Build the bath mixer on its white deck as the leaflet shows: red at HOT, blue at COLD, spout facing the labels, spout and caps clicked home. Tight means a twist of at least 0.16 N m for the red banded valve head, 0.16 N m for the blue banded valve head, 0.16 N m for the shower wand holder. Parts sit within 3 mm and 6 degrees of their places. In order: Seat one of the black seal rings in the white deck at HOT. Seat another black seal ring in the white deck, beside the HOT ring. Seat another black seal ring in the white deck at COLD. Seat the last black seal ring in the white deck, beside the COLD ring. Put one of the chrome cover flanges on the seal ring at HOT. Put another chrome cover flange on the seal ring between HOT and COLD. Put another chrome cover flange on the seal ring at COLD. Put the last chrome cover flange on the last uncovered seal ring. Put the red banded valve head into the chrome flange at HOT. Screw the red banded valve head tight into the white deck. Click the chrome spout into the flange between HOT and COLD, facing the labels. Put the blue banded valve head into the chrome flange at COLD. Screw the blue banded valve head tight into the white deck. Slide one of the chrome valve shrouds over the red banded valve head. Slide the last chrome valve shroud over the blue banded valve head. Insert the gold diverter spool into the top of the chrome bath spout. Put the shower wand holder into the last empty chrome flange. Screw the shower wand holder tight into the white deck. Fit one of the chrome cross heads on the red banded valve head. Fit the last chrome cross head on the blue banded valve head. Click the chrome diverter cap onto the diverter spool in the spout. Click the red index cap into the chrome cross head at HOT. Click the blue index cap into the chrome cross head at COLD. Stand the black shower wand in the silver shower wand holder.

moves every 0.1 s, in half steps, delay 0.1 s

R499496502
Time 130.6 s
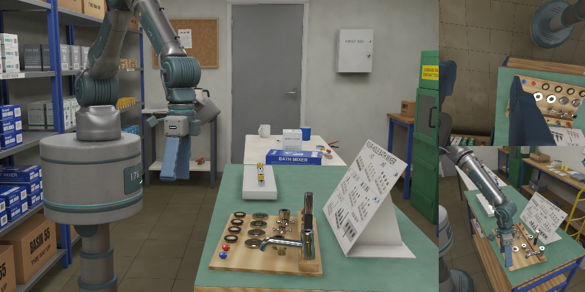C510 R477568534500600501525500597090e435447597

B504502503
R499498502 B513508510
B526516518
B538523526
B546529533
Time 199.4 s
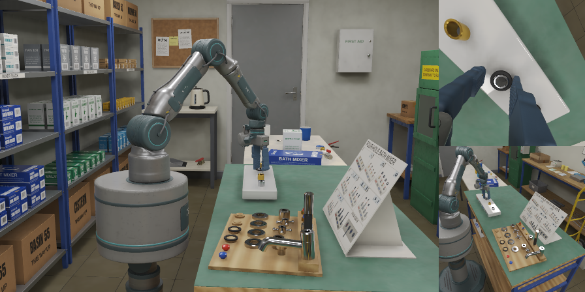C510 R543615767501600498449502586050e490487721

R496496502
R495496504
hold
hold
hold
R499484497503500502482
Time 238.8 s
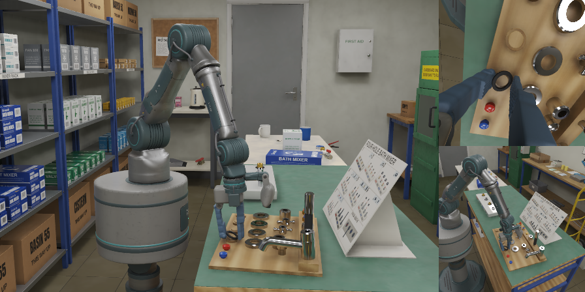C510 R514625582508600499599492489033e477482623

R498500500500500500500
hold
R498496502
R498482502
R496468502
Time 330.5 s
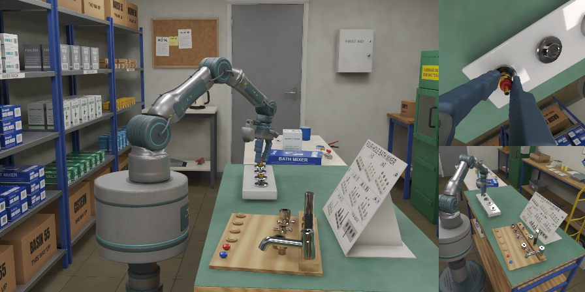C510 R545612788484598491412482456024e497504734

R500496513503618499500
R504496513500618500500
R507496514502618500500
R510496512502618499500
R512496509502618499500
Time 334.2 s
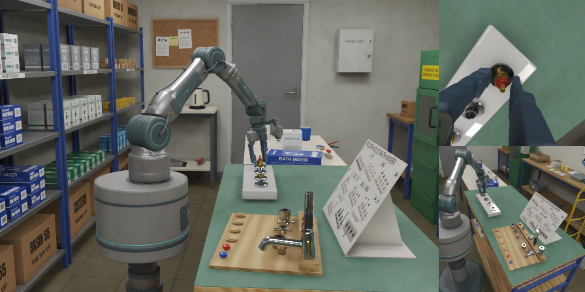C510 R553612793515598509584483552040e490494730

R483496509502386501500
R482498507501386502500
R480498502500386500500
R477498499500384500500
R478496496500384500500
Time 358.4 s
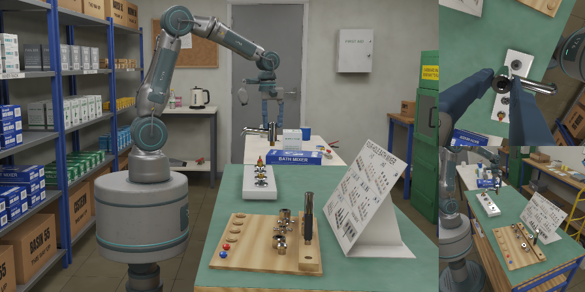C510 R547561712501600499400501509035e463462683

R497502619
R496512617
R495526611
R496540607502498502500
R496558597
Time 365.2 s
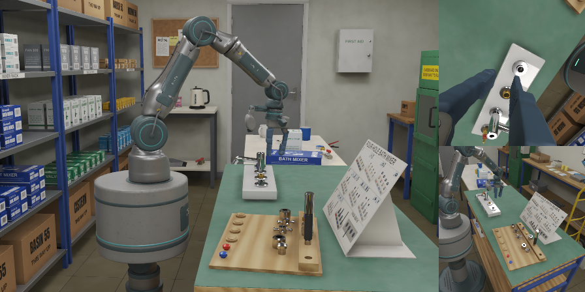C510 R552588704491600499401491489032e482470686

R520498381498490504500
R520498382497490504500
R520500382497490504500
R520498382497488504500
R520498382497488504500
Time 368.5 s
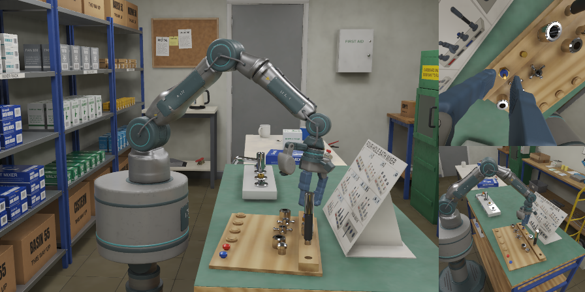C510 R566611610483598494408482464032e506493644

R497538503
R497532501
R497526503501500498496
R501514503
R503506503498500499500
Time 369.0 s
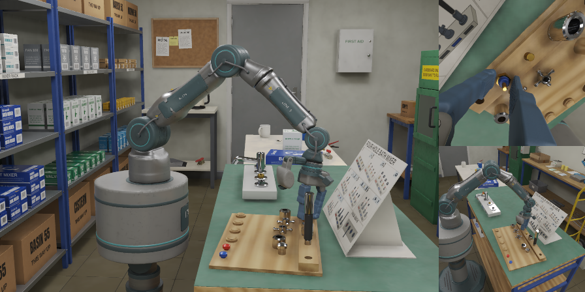C510 R566621610483598494408482464031e509496642

hold
hold
hold
R497498501500500500473
hold
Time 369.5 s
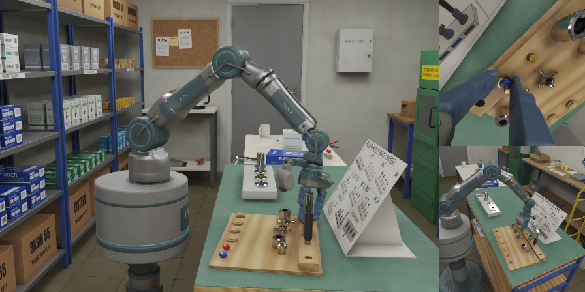C510 R566621610484598493408482464025e510497642

hold
hold
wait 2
R497480503
R498462506
R495448524500494500500
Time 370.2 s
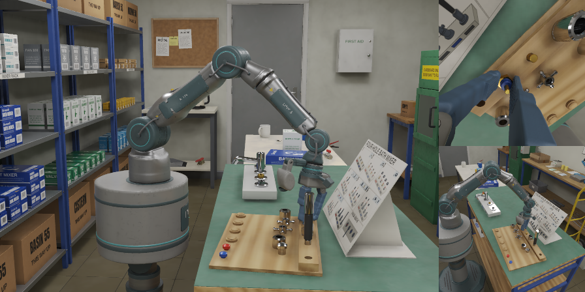C510 R566619610483598493408482464023e508495643

R490450548500488500500
R485460578500480500500
R483472599500474500500
R481480611500470500500
R478486614502470501500
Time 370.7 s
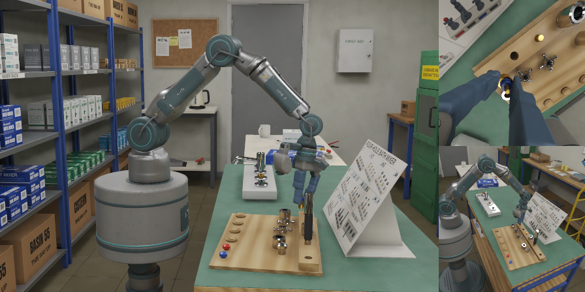C510 R563610628485598490415482450023e502484656

R478488614502470501500
R479488613502470501500
R480488615502470501500
R479490613501470501500
R480488613503470500500
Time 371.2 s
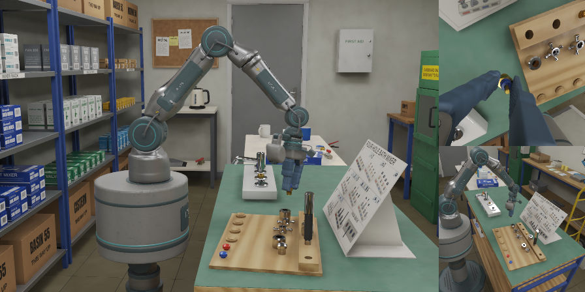C510 R558607657487598486432481429023e497478671

R478488613503470500500
R479488614502470499500
R479490613500472500500
R480488612503472501500
R480490612503470501500
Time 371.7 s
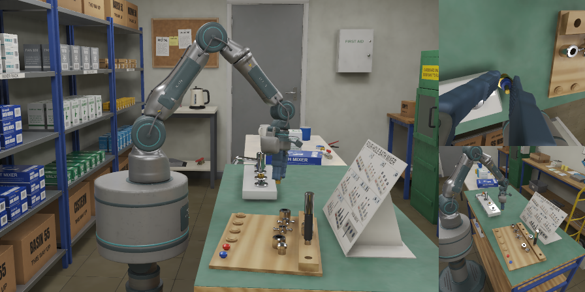C510 R553605686492598483454481413023e491475686

R477490612503470501500
R478490612503470501500
R479488612503470501500
R479488611502470499500
R481490609502472500500
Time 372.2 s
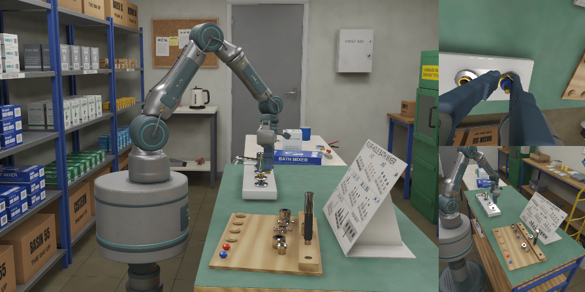C510 R547603716496598482480482404023e486475699

R482490599502474500500
R486492576502480502500
R490494549502486500500
R495496522
hold
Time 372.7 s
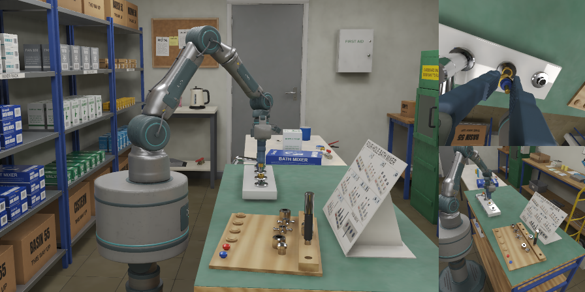C510 R544601736500598482498482402023e484477707

hold
hold
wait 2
R498496496
hold
hold
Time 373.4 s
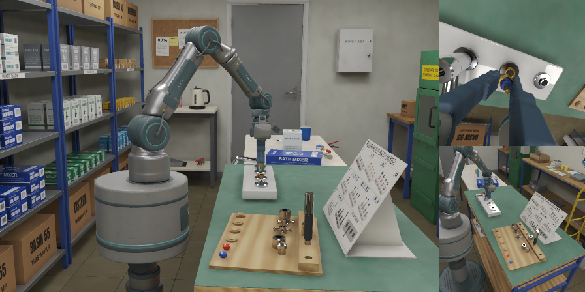C510 R544601736500598482498482402023e484476707

hold
R498516484
R497532472
R499536474500498500500
R500526488
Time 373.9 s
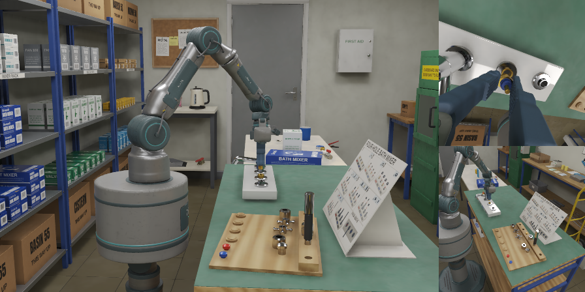C510 R544606733499598482498482402023e487478706

R498520496500500500500
R498514498
R498512498
R498510498
hold
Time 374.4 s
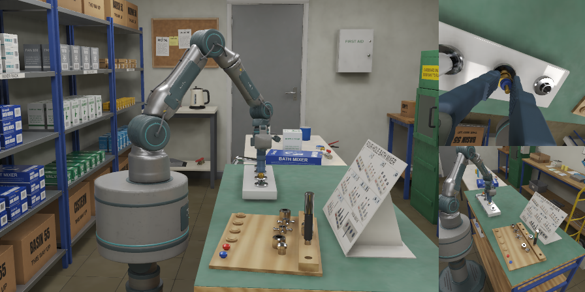C510 R544611732499598482498482402023e489480708

hold
R494500498500534500500
R490498500500572500500
R488498501502600500500
R486498504502612499500
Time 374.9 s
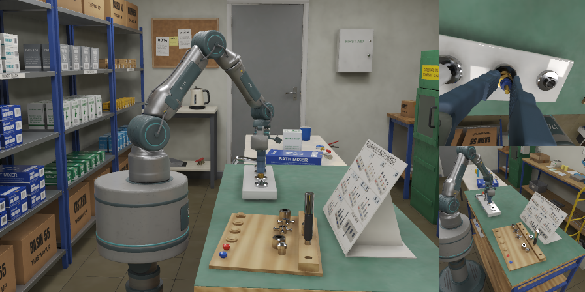C510 R543611732494598483466482408023e491481707

R488498508500618500500
R491498507500620500500
R494498510502618501500
R497498510502618501500
R499498510500620500500
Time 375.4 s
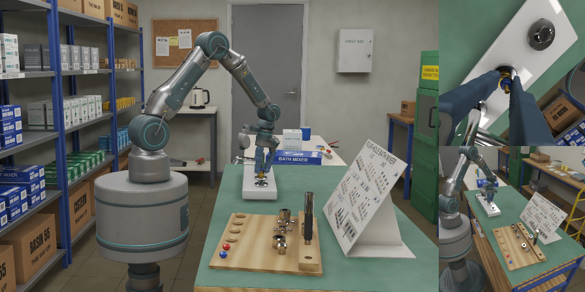C510 R541611735482598497403482484023e493481704

R501498510500620500500
R506498509502620500500
R507498508500618500500
R511498505500618500500
R511498503501620499500
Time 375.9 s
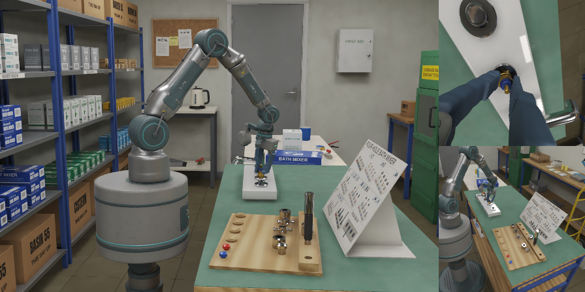C510 R542612738489598514440482578023e491478700

R513498498501620498500
R512498496500618500500
R511498493502612500500
R509498491502606500500
R508498491502602499500
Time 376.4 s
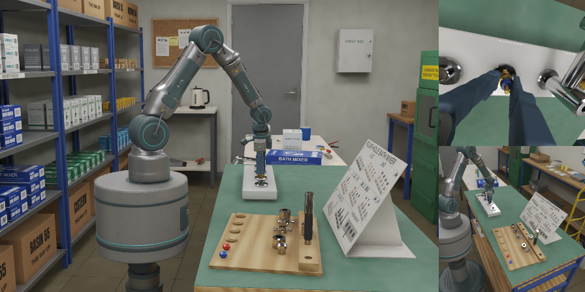C510 R545612739507598516538482591023e487475700

R506496490502598499500
R504496489502594499500
R502496489501594499500
R501498487502594501500
R499498487502598501500
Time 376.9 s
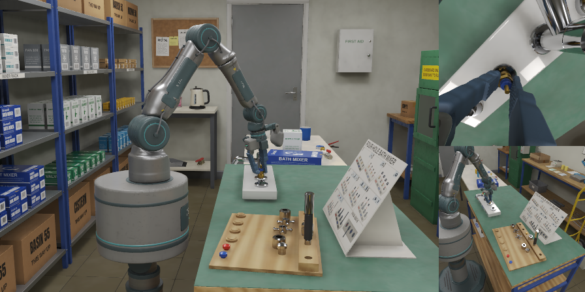C510 R547612736517598505594482529023e485475703

R497498487500602500500
R494498488500594500500
R494498489500576500500
R496498493500550500500
hold
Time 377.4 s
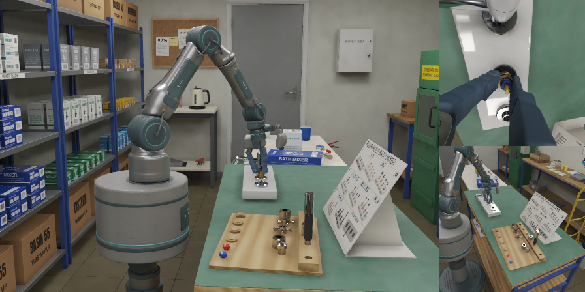C510 R547612734515598491587482453023e485477706

R496498498500506500500
hold
hold
R497498499500500500516
hold
hold
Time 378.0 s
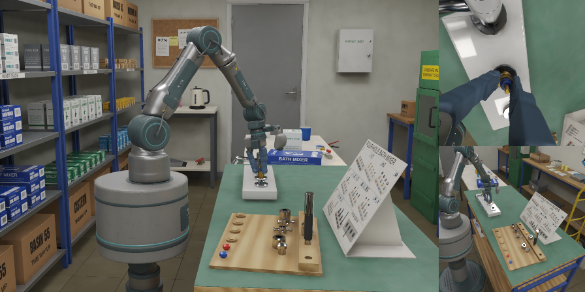C510 R547612734515598490584482448023e485477706

hold
hold
hold
R501498497500496500500
R506496494502492499500
R510494497502470499500
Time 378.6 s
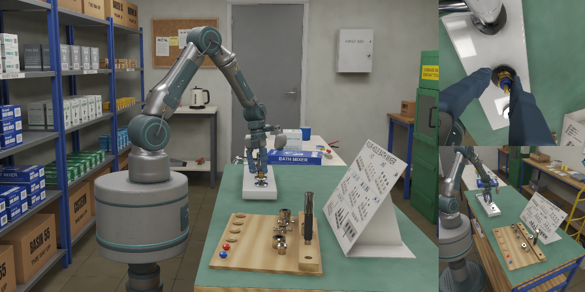C510 R547612734515598490585482450039e486477706

R507494505500434500500
R503496512500408500500
R501498516500400500500
R498496516500400498500
R495496514500402498500
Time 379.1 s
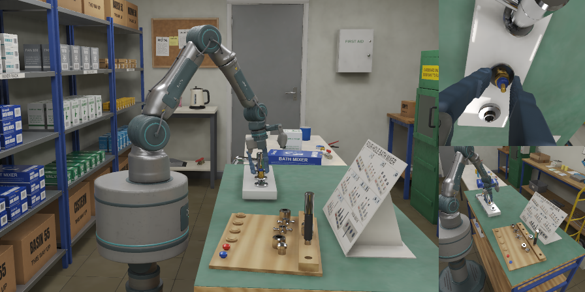C510 R549612736517598502597483514039e485476703

R491496512500404500500
R489498510500404500500
R486498510502404501500
R485498507501402501500
R484496505500396500500
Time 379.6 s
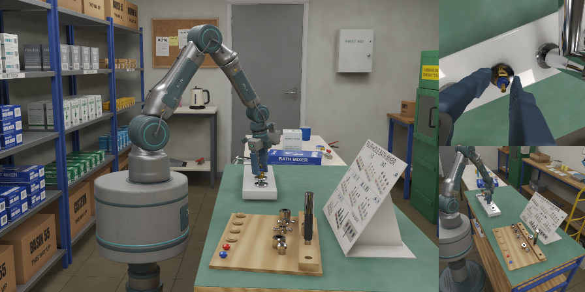C510 R546612740509598515552483584039e487476701

R481496503500390500500
R479498498500388500500
R478500495500386500500
R479498491500384500500
R481496487499384502500
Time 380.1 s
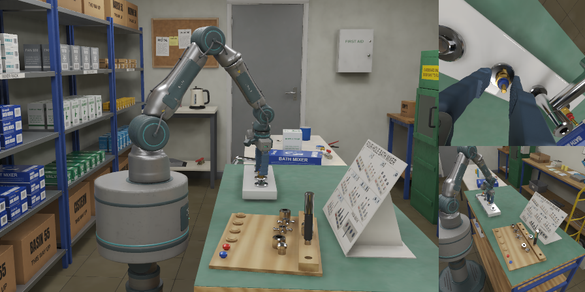C510 R542612740493598516457483588039e490478701

R485498483499386502500
R487500482500386500500
R492498481500386500500
R496496480500386500500
R500498480498386500500
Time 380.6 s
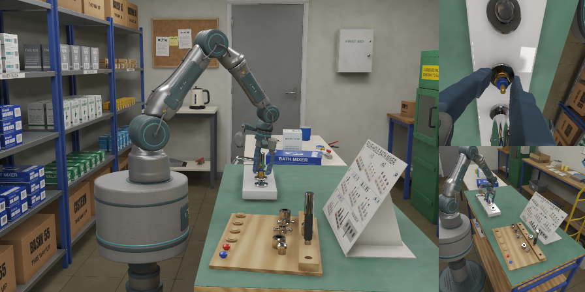C510 R539611736482598502402482507039e492480704

R503498480498386500500
R507498481498384500500
R511496483499386497500
R513496487498386499500
R512496490500394500500
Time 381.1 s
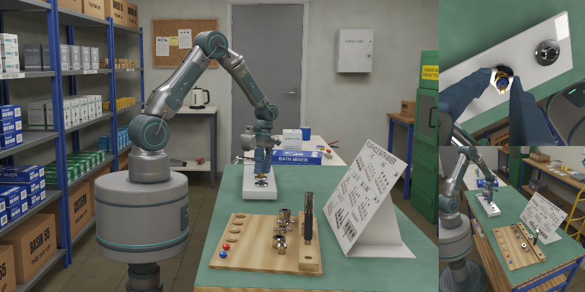C510 R541611731490598485445482419039e491480707

R511498494500414500500
R508498500499440498500
R503500508500470498500
R501500510500492498461
hold
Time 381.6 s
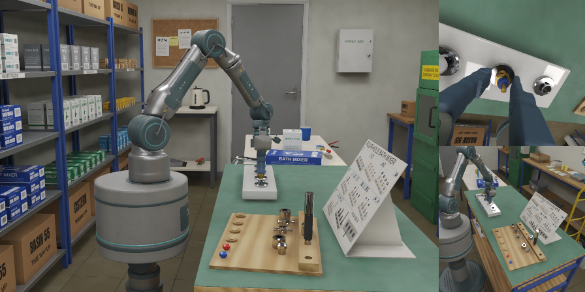C510 R544612732499598482498482402039e489480708

hold
hold
hold
hold
R496498498502514500500
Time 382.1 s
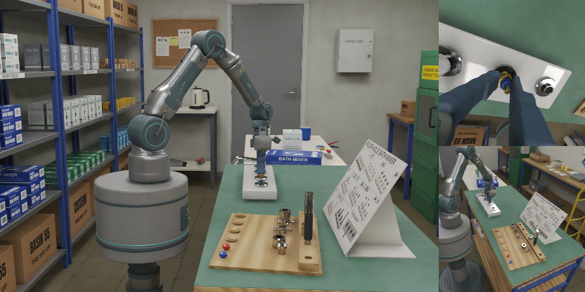C510 R544612732500598482498482402024e489480708

R492498498502546500500
R490498501500578500500
R488498502500600500500
R487498505500612500500
R490498506501618502500
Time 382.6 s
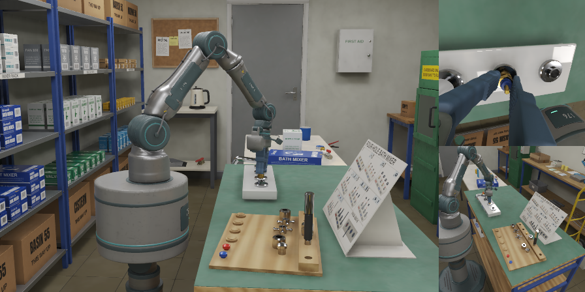C510 R542612733490598485443482420023e492482707

R491498508501620501500
R496498509500618500500
R498498510500618500500
R500498510500618500500
R504498508500618500500
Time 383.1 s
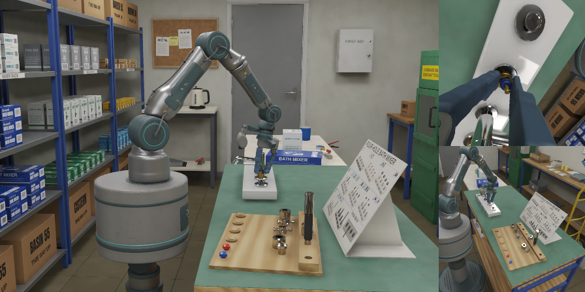C510 R541612736482598502402482513023e493481703

R506496507502618500500
R509496505502618499500
R510496503500620500500
R513496500500620500500
R513496497500618500500
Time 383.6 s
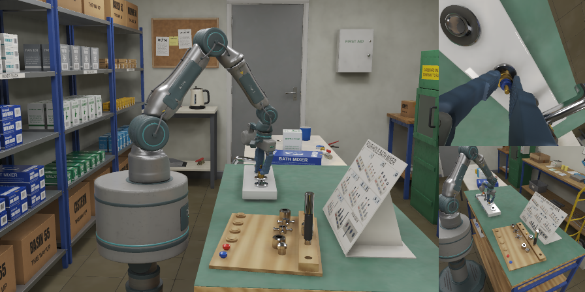C510 R543612739493598517465482592023e490478700

R512496495500616500500
R510496492500610500500
R509496490500604500500
R506496489502598499500
R506496487502596499500
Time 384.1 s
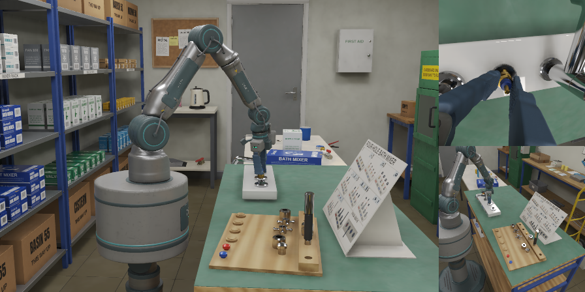C510 R546612738510598514559483579023e486475701

R505496488500594500500
R503496487500594500500
R500496487501594498500
R498496487500598500500
R496496485502602500500
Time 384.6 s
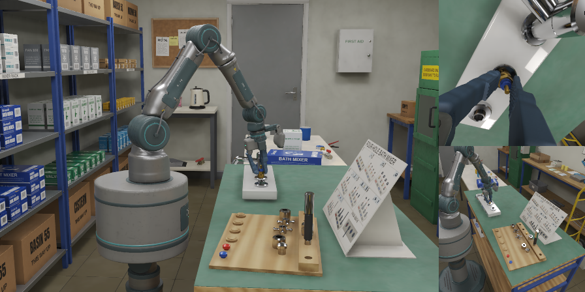C510 R547612736518598501598482507023e485476704

R496496488502588500500
R494496491500568500500
R495496493500540500500
R496496497500516500500
hold
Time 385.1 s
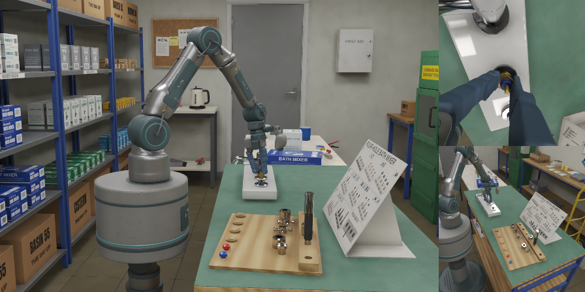C510 R547612734515598491584482449023e486477706

hold
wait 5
R497494499500500500516
hold
hold
hold
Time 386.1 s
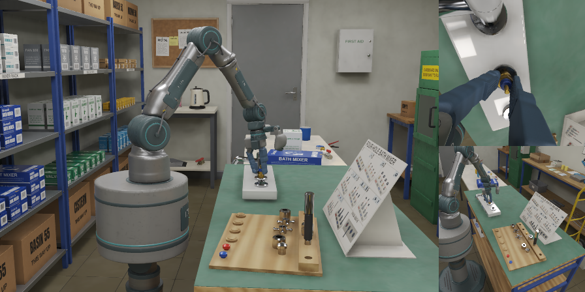C510 R547612734515598491584482449039e485477706

R495498499
hold
R498498497500498500500
R504496495500494500500
R508496498500476500500
R509496504500442500500
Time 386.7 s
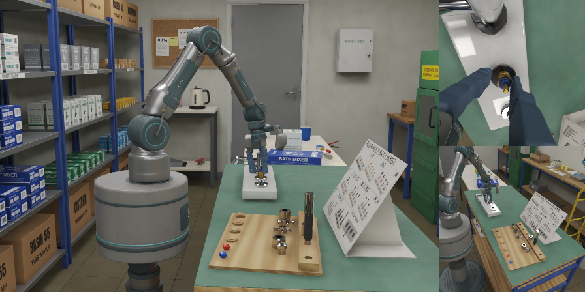C510 R548612734516598492588482456040e486477705

R505496509500414500500
R500496513500402500500
R496496515500400500500
R496496516502400498500
R493496513502402498500
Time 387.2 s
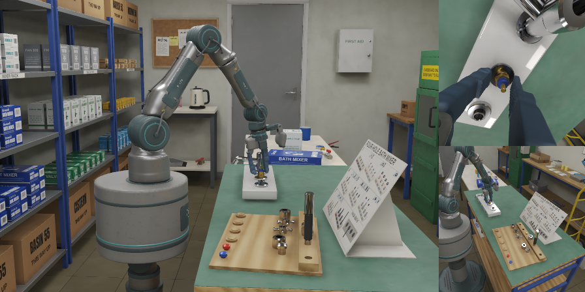C510 R548612737516598506591482536040e485475702

R489498511500404500500
R486498510500404500500
R485498508500402500500
R484496505500394500500
R479498502500388500500
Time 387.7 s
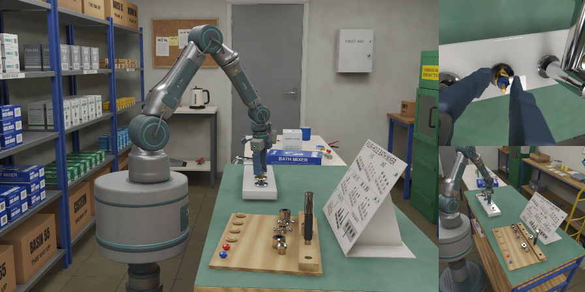C510 R545612740505598517529483594040e487476701

R479498500500386500500
R478498496500384500500
R481498492500384502500
R481498487499386502500
R484498484500386500500
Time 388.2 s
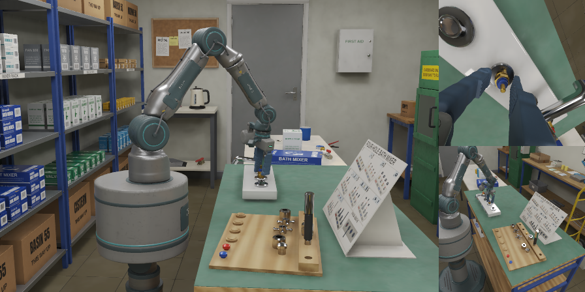C510 R541612739488598513433482572040e491479701

R487498482500384500500
R492498481500384500500
R496498480498386501500
R498498478498386498500
R500498480498386498500
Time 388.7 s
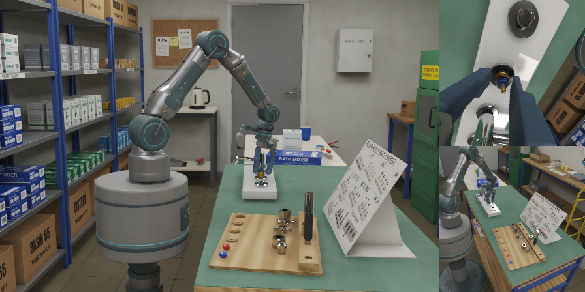C510 R539612734483598496404482478040e492481705

R506496481500386500500
R510496483500386500500
R514498485498386499500
R513498491499392498500
R511498496499412498500
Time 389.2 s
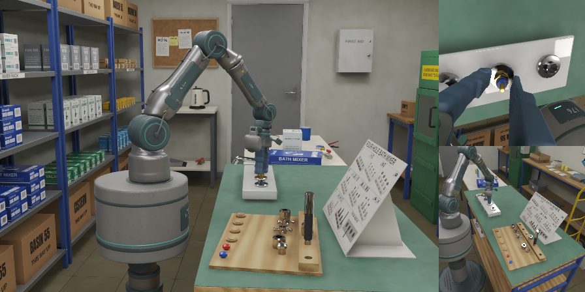C510 R542612731494598483470482406040e490480707

R508498499499438498500
R505498505500468498500
R501498508500490500461
R498498506
hold
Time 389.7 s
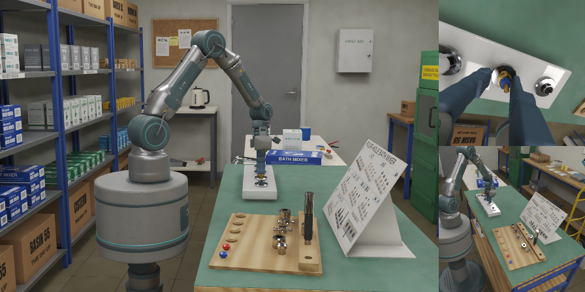C510 R544612732499598482498482402026e489480708

hold
hold
hold
R498498498502510498500
R494498500502542498500
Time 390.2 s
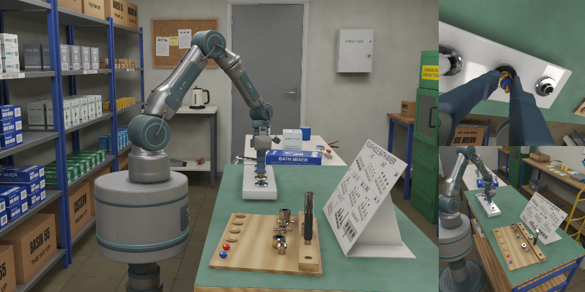C510 R544612732499598482496482402023e489480708

R490498500502576500500
R488498502500600500500
R489498504500612500500
R490498507502618499500
R491498508500618500500
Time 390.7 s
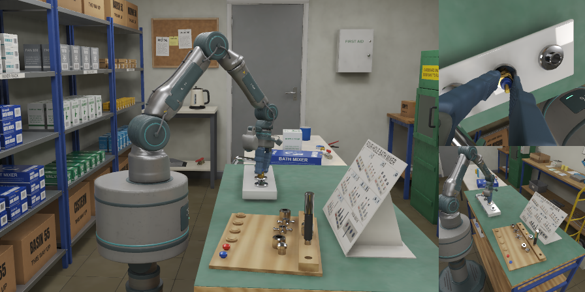C510 R541612734486598489421482441023e493482707

R494498508502618501500
R498498510502618501500
R500498510500618500500
R502498508500618500500
R504498507500618500500
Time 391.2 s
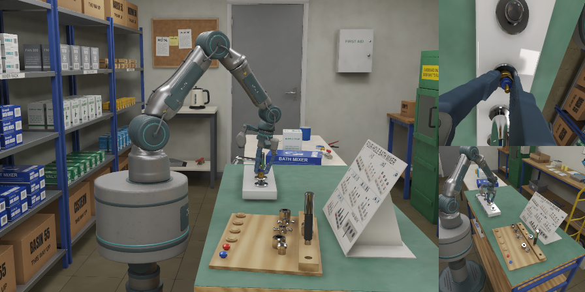C510 R541612737484598507410482540023e493480702

R507498506500618500500
R508498504500620500500
R510498501500620500500
R510496499500618500500
R509496496500616500500
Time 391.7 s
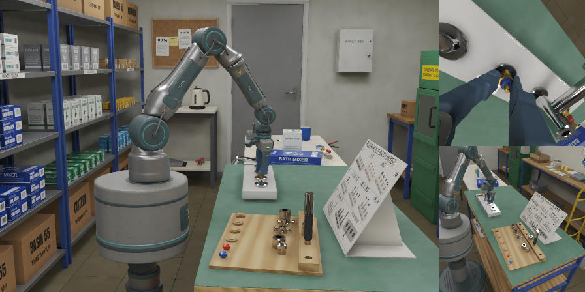C510 R544612739499598518493482598023e489477700

R508496495500610500500
R507496493502604500500
R506496492502600499500
R504496491500596500500
R502496490500594500500
